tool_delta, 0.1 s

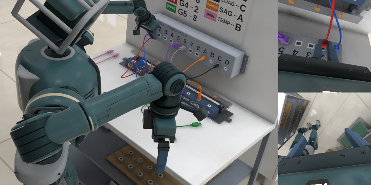R 104 679 749, 0 100 0, 5 0 -100, 110. L 145 891 1801, 39 83 40, -71 0 70, 15. Base. Camera 1090, 5 56 82, 100 -8 0

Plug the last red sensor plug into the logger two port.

R500500500 L494499504500500500485 B500500500
